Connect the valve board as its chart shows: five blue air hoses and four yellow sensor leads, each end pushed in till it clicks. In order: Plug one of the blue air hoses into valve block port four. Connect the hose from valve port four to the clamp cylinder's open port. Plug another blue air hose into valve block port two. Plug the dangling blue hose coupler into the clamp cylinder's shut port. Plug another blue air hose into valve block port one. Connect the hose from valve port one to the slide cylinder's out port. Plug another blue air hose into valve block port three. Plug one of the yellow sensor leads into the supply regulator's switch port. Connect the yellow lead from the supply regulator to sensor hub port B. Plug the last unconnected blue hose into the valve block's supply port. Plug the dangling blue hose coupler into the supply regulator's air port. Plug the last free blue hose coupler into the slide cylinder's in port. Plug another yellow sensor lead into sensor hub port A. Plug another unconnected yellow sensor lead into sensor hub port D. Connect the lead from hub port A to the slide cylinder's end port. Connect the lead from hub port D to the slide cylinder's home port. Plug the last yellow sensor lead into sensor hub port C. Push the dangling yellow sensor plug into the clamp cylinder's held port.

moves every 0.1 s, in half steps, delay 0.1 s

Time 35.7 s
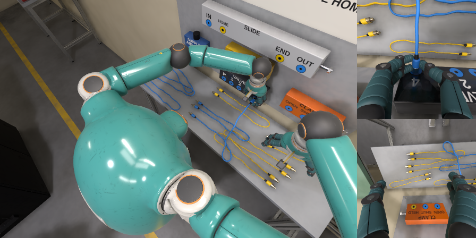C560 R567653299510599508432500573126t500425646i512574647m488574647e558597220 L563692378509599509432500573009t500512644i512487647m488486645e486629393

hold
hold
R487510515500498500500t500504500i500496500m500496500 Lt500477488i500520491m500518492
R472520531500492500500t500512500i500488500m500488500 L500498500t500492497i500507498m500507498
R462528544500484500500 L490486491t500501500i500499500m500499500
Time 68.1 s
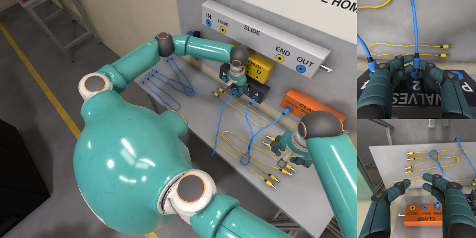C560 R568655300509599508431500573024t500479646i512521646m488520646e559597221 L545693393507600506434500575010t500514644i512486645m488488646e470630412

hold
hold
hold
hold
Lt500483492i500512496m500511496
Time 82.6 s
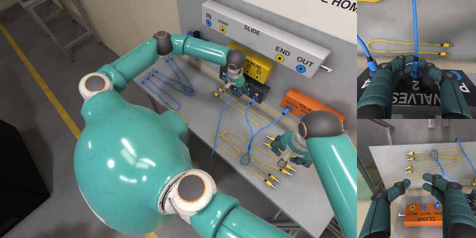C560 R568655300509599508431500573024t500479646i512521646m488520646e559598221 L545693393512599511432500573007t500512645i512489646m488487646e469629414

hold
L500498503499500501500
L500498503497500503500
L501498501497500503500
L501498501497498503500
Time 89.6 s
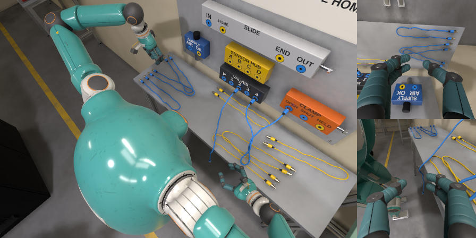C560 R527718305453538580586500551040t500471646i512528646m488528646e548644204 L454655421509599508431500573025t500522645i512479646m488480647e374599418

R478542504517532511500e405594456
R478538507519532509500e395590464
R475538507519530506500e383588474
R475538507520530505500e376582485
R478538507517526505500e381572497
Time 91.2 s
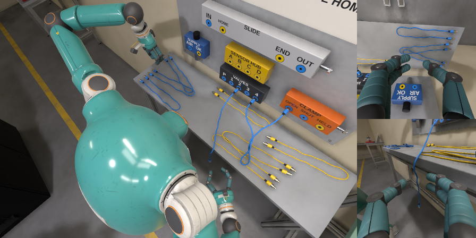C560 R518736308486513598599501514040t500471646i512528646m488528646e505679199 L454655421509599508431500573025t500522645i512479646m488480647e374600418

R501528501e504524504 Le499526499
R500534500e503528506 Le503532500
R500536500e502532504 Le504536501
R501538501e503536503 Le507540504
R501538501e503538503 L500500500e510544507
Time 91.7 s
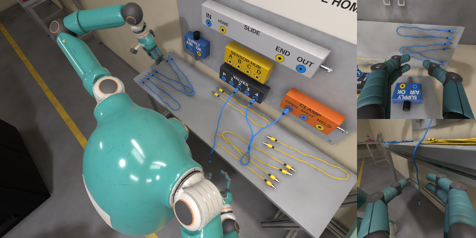C560 R518744308486513598599501514040t500471646i512528646m488528646e506685200 L454654421509599509431500573025t500522645i512479646m488480647e374607418

R501538501e503538503 L500498500500500500500e512544508
R501540501e503538503 Le513546512
R501538501e503538503 L500500500e515546513
R501538501e503538503 Le518546516
R501536501501500499500e503536503 Le519546518
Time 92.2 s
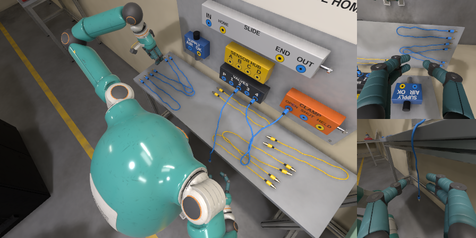C560 R518756308486513598599501514040t500471646i512528646m488528646e507697201 L454655421509599509431500573025t500522645i512479646m488480647e378622421

R501532501e501532501 Le519540518
R501528501e500528503 L500502500e518534516
R501522501e500522503 Le515528513
R501518501e501518501 L501504501e512520511
R501514501e501514501 L501504501499500501500e509514508
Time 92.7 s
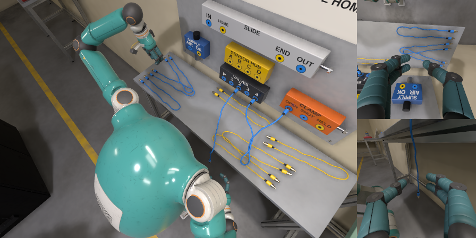C560 R518763308486512598599500514040t500471646i512528646m488528646e507703201 L454654421509599509431500573025t500522645i512479646m488480647e382630424

L500502500e506508505
hold
hold
hold
R498524509e488522513
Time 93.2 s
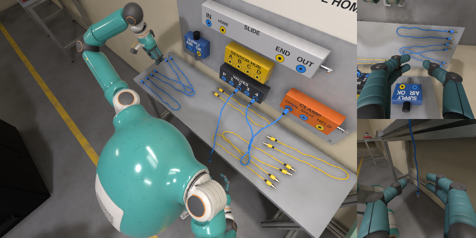C560 R519765309486512598599500514040t500471646i512528646m488528646e508705201 L454655421509599508431500573025t500522645i512479646m488480647e383632425

R497546521499500499500e477544528
R494562533e465560544
R493574537496500499500e457566556
R491580540e458566564
R492580541496500499500e475560563
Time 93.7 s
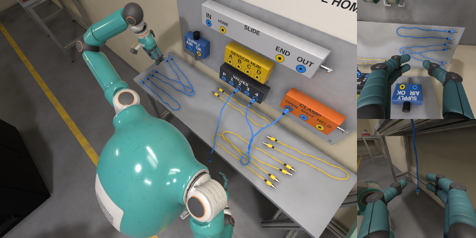C560 R518778315486513598599500514040t500471646i512528646m488528646e501717210 L454655421509599508432500573025t500522645i512479646m488480647e383632425

R492580541496500499500e494554563
R491580540496500499500
R492578541496500499500
R492578544494500497500
R491570551
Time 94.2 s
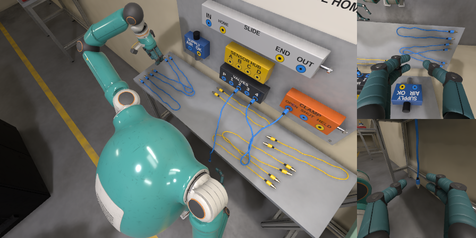C560 R516801327486516598599499514040t500471646i512528646m488528646e498734233 L454655421509599508431500573025t500522645i512479646m488480647e383632425

R490560556496500499500
R491546549496500499500
R493530534
R497516519497500500500
hold
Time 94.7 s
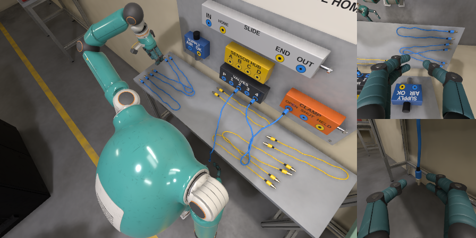C560 R514814339487519597599498514040t500471646i512528646m488528646e500740248 L454655421509599508432500573025t500522645i512479646m488480647e384632425

R499502501
hold
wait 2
R505494507503500500500
R506488517506498500500
R504492525506498500500
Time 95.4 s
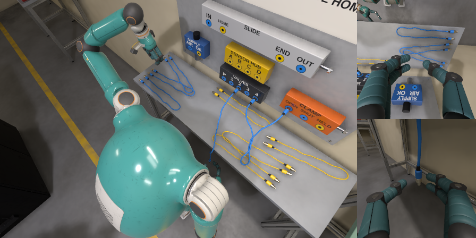C560 R514813341487518597599498514040t500471646i512528646m488528646e500740249 L454655421509599508432500573025t500522645i512479646m488480647e383632425

R498498526
R497502519
R498502514
hold
hold
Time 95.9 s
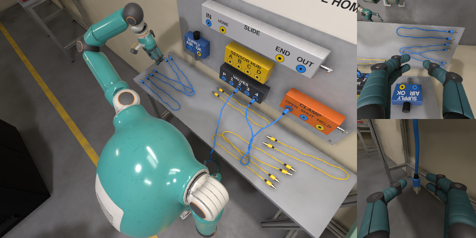C560 R514813346486516598599498515040t500471646i512528646m488528646e501741253 L454655421509599508431500573025t500522645i512479646m488480647e383632425

Rt500504500i500496500m500496500
Rt500505500m500495500
Rt500505500i500496500
Rt500505500i500496500m500495500
Rt500505500i500496500m500495500
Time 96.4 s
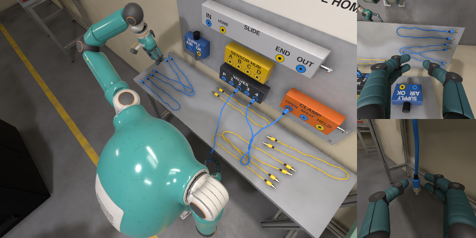C560 R514813346486516598599498515030t500476646i512523646m488523646e501741253 L454655421509599508432500573025t500522645i512479646m488480647e383632425

Rt500505500i500496500
Rt500505500i500496500m500495500
Rt500505500i500496500m500495500
Rt500505500i500496500
Rt500505500i500496500m500495500
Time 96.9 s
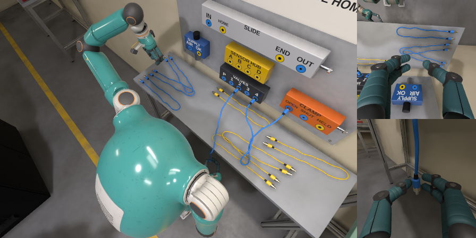C560 R514813346486516598599498515016t500484646i512518646m488516646e501741253 L454655421509599508432500573025t500522645i512479646m488480647e383632425

Rt500505500i500496500m500495500
Rt500501500i500496500m500499500
Rt500502499i500499500m500499499
Rt500509496i500495498m500494497
Rt500516493i500490496m500488496
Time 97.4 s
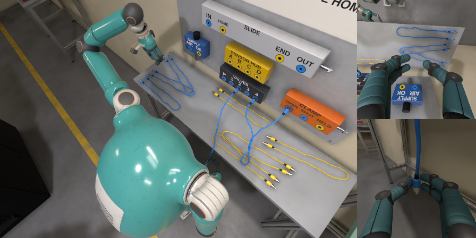C560 R514813346486516598599498515012t500486646i512515647m488515646e501741253 L454655421509599508432500573025t500522645i512479646m488480647e383632425

Rt500520490i500486494m500485494
Rm500485494
R500492500t500518491m500485494e504498493
R500484500e502496483
R500482500e498494482
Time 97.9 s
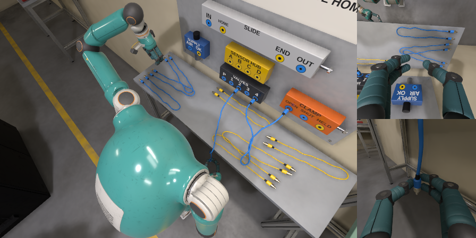C560 R514811346486516598599498515009t500488645i512515646m488514646e501741251 L454655421509599508432500573025t500522645i512479646m488480647e383632425

R500482500e496496483
Re498498490
hold
R500498500503500500500
hold
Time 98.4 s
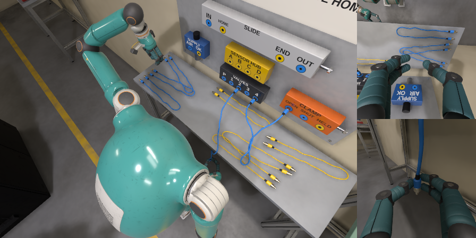C560 R514809346486516598599498515009t500488645i512515646m488514646e500740249 L454655421509599508431500573025t500522645i512479646m488480647e383632425

hold
R496492483
R491482465
R486470444
R483462433
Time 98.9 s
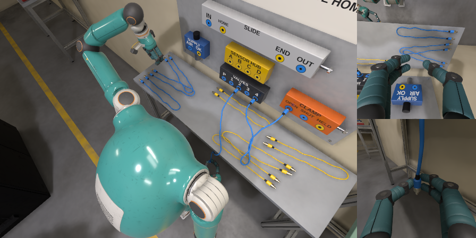C560 R512805339486516598599498515009t500488645i512515646m488514646e498737241 L454655421509599508432500573025t500522645i512479646m488480647e383632425

R481462429500500500500e479464425
R483464436e483464436
R486472450e485470454
R491480465e489480471
R496490480
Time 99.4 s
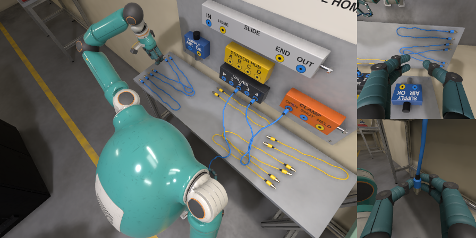C560 R508797324486516598599498515009t500488645i512515646m488514646e493729226 L454655421509599508432500573025t500522645i512479646m488480647e383632425

hold
hold
hold
R500498500
R501494501e483496506 L500502500e494492495
R501488501e472492513 Le491486492
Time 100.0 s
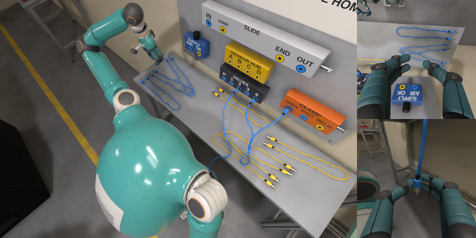C560 R508796323486516598599498515009t500488645i512515646m488514646e491728226 L454655421509599508432500573025t500522645i512479646m488480647e383631425

R501484501e472486513 Le488480489
R500478500e476482511 Le485474487
R500472500e476476511 L501502501e484468485
R500468503e478472512 Le482462484
R501464501e481468512 Le482458484
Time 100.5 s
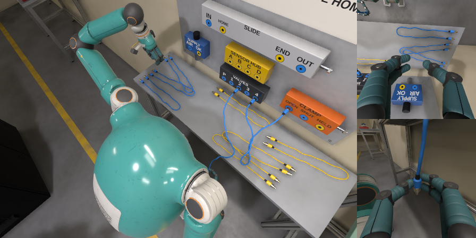C560 R508789324486516598599497515009t500488645i512515646m488514646e485723229 L454655421509599508431500573025t500522645i512479646m488480647e379624422

R501460501501500499500t500517492i500485494m500484494e482464511 L500502500e484456485
R501460501e483464509 L500502500e485454487
R500458500e483462509 Le487456488
R500456500e483462509 Le488456492
R501456501e485462511 Le490454493
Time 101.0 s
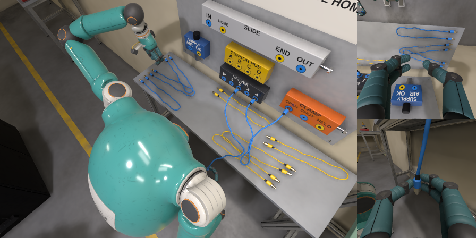C560 R509777324486515598599496514009t500488645i512514646m488514646e480713232 L454655421509599508431500573025t500522645i512479646m488480647e376612419

R500460500e486462509 Le493456496
R499462501e488464510 Le494458497
R499466499e488468508 Le496464499
R499470499e489472506 L500500500e497472500
R499474499e487476505 Le499478499
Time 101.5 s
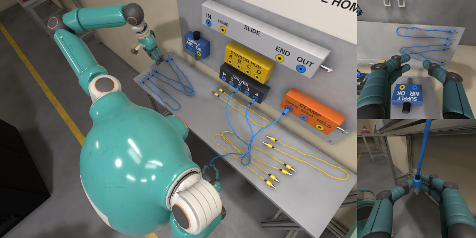C560 R509768324486515598599496515009t500488645i512514646m488514646e477705234 L454656421508599508431500573025t500522645i512479646m488480647e374603418

R499480499e487482505 L500498500e497482497
R496488496499500501500e487488502 L500496500e499488499
R496492496e489492503 Le497494497
R497496497499500501500e492496503
hold
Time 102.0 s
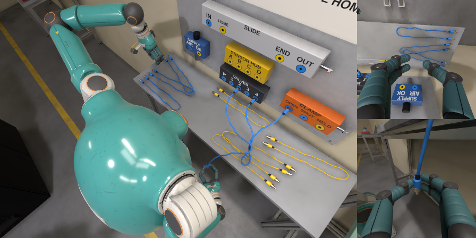C560 R508764323486516598599497514009t500488645i512514646m488514646e474701235 L454655421509599508431500573025t500522645i512479646m488480647e374599418

hold
hold
R504476493
R508454485499498499500
R512434478494492497500
R514422475490484496500
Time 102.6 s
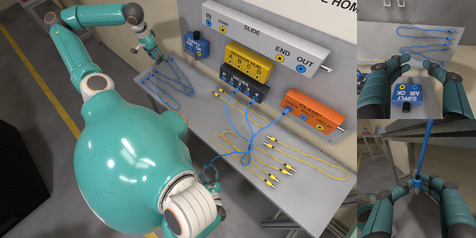C560 R508759322486517598599498515009t500488645i512514646m488514646e472699231 L454655421509599508431500573025t500522645i512479646m488480647e374599418

R514422475484476496500
R513432480483472495500
R512440484481470494500
R512448487481470491500
R512448487483468489500
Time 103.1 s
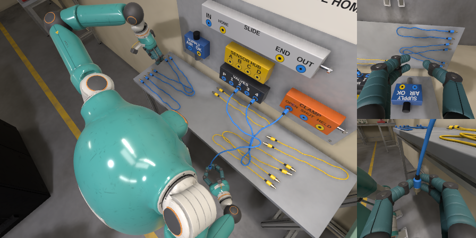C560 R511741315466532589593498536009t500488645i512514646m488514646e482692214 L454655421509599508431500573025t500522645i512479646m488480647e374599418

R512448487483468489500
R514448488483468489500
R514448488484468488500
R514448488484468485500 L500500500
R515448489484468485500
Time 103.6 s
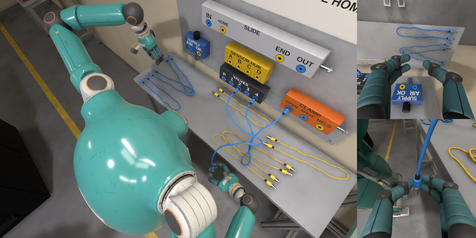C560 R514726311446552566576497565009t500488645i512514646m488514646e509686208 L454655421509599508431500573025t500522645i512479646m488480647e374599418

R517450491485468487500
R519450491487468485500
R521450492488468484500
R521450492489468482500
R521450492491468481500
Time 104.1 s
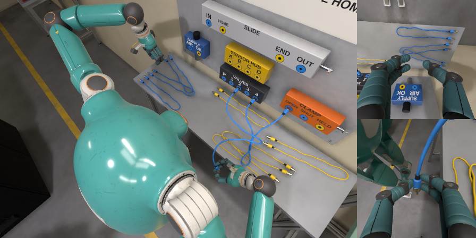C560 R518714307439567543556498583009t500488645i512514646m488514646e527681212 L454655421509599508431500573025t500522645i512479646m488480647e374599418

R522452493491468481500e568476538
R524454495491470481500
R524454495493470480500
R525454496493468480500t500516493m500484493e565458538
R527454495495468479500e570440536
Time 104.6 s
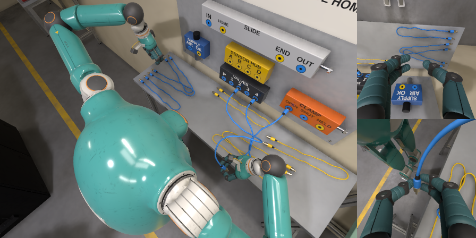C560 R524701304446582517526497597009t500488645i512514646m488514646e550671224 L454655421509599508431500573025t500522645i512479646m488480647e374598418

R528456496496468478500e564434531
R528458496498468479500e558426528
R531456496499468480500e552416523
R531458496499468480500e542426522
R528458496500470479500e533430520
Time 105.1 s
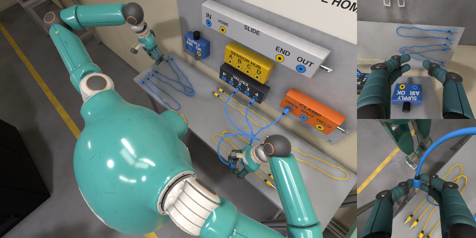C560 R533689302461592500496498600009t500487645i512514646m488514646e565651231 L454655421509599508431500573025t500522645i512479646m488480647e374598418

R528458496503470479500e526434513
R531458496505468480500e520432508
R531458496506468478500e514440505
R532460497506468478500e509456502
R534462498508468480500t500514494i500487495m500487495e504454498
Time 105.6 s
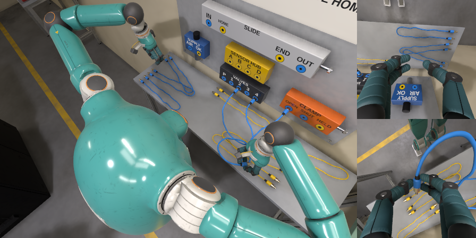C560 R541678301482598495467499594009t500487645i512514646m488514646e570635233 L454655421509599508431500573025t500522645i512479646m488480647e374599418

R537462501508470480500t500511496i500490496m500489496e501446490
R536466503510470480500
R537466507512468481500
R542472511511468483500t500512495
R552474520513470482500
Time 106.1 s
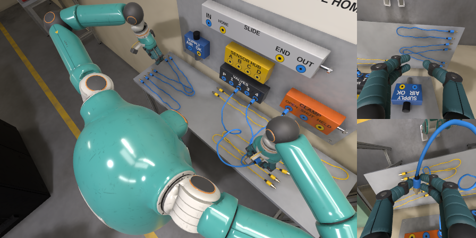C560 R552669302501600501441500580010t500486646i512514646m488513646e569625230 L454655421509599508431500573025t500522645i512479646m488480647e374598418

R562478530515472484500
R567490542509480490500
R572500555504488493500
R571510562t500513494i500489495
R569514563t500515493i500488495m500488495
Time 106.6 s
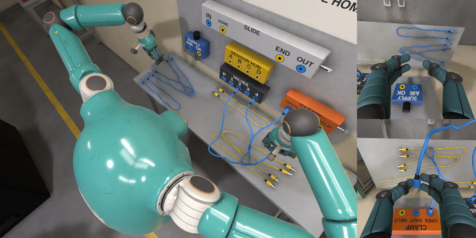C560 R570665313511599510426501568010t500486646i512514646m488513646e572629237 L454655421509599508431500573025t500522645i512479646m488480647e374598418

R567518563t500517492i500486494m500486494
R565522562t500518492
R562526562
R557528560
R545522546
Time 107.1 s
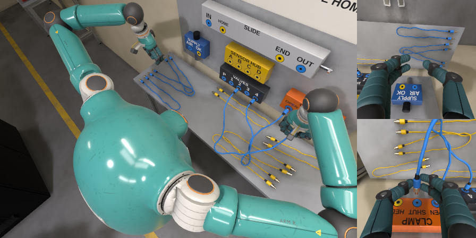C560 R588671329511599510426501568009t500487645i512514646m488513646e575635254 L454655421509599508431500573025t500522645i512479646m488480647e374598418

R530516530
R515508516
R505504507t500512495i500490496m500490496
hold
hold
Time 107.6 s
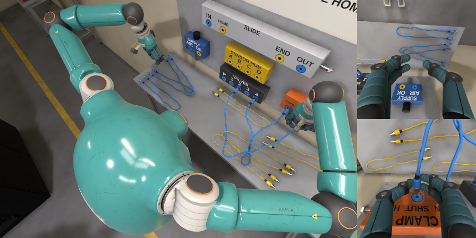C560 R594674335511599510426501568009t500487645i512514646m488513646e576637258 L454655421509599508431500573025t500522645i512479646m488480647e374598418

hold
hold
hold
hold
hold
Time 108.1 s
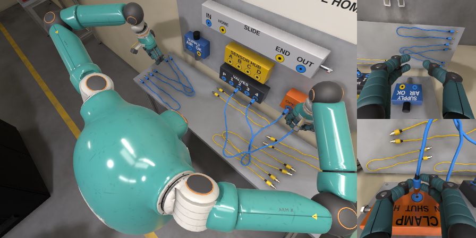C560 R594674335511599511427501568010t500487646i512514646m488513646e576637258 L454655421509599508431500573025t500522645i512479646m488480647e374598418

hold
R505502507
R509502514
R509502514
R509504511
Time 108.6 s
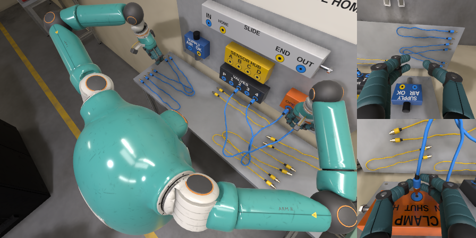C560 R595674337511599511427501568010t500487646i512514646m488513646e576637260 L454655421509599508431500573025t500522645i512479646m488480647e374598418

R509504508501502499500
R507504507
R507502507
R507502507
Rt500513494
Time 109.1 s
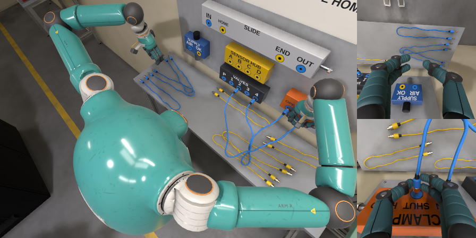C560 R597675339512599511427501568010t500487646i512514646m488514646e576637262 L454655421509599508431500573025t500522645i512479646m488480647e374598418

Rt500515493i500488494m500488495
Rt500517492i500486494m500486495
Rt500518492
R504500504t500521489i500483492m500483493
R507500507t500531481i500475487m500475488
